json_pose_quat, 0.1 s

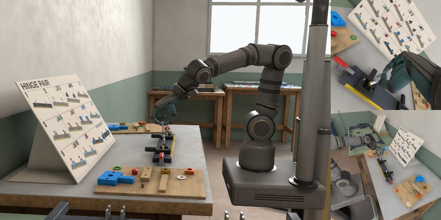R 414 159 107, 5 0 -100, 100 -4 5, 0, tips 15 29 90, 16 44 92, 6 37 55. Base. Camera 336 1143 327, 7 -98 -17, -100 -7 2
{"arm": {"position": [0.414, 0.159, 0.107], "rotation": [0.020, 0.719, 0.694, 0.017], "gripper": 0.000, "thumb": [0.015, 0.029, 0.090], "index": [0.016, 0.044, 0.092], "middle": [0.006, 0.037, 0.055]}, "base": [0.000, 0.000, 0.000]}

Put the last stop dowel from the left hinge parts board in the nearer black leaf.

{"arm": {"position": [0.409, 0.128, 0.088], "rotation": [0.027, 0.763, 0.646, 0.015], "thumb": [0.015, 0.034, 0.089], "index": [0.017, 0.040, 0.090], "middle": [0.006, 0.037, 0.054]}}
